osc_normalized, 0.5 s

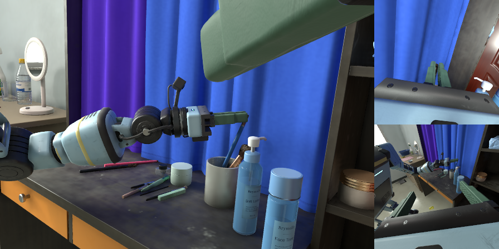R 516 -111 337, -15 95 -27, 98 17 8, 110. L 637 448 198, 99 -8 14, -8 -100 0, 8. Camera 431 -230 328, 12 97 -22, 99 -11 6

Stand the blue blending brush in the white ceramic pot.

[0.000, 0.000, 0.000, 0.000, 0.000, 0.000, -1.00, -0.039, 0.003, -0.229, 0.000, 0.000, 0.000, 0.91]
